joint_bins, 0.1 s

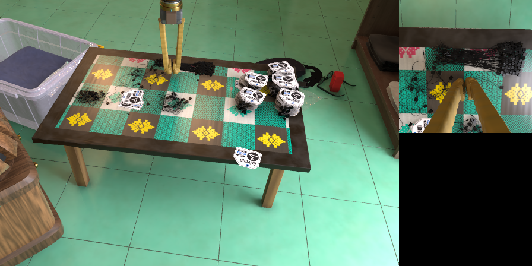R joints 5 65 104 0 11 -59, 825 -64 40, 0 0 -100, 81 -59 0, 1. Camera 237 -897 737, 47 53 -71, 78 -63 4

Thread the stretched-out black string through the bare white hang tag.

128 125 129 128 130 128 9
